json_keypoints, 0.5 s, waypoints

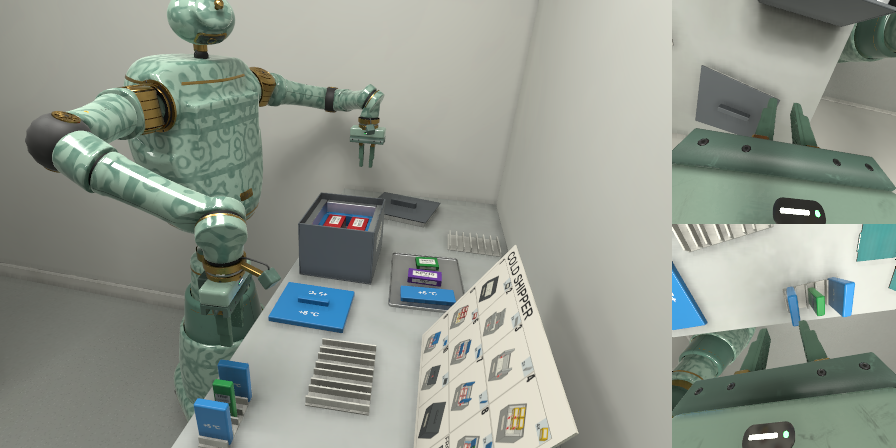R 452 -473 1011, -1 0 -100, 27 -96 0, 41. L 401 328 1091, -1 0 -100, -98 -19 1, 21. Base. Camera 848 -916 1498, -37 82 -44, 91 41 2
{"right": {"points": [453.6, -473.2, 1131.0, 444.2, -443.9, 1011.1, 460.6, -502.8, 1011.0]}, "left": {"points": [402.2, 327.9, 1211.0, 380.9, 323.7, 1091.3, 420.7, 331.3, 1090.8]}, "base": [0.0, 0.0, 0.000]}

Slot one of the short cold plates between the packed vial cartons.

{"right": {"points": [460.9, -490.4, 1097.7, 453.7, -464.4, 977.7, 467.6, -517.0, 977.8]}, "left": {"points": [402.4, 328.1, 1210.9, 381.0, 323.9, 1091.1, 420.8, 331.5, 1090.6]}}
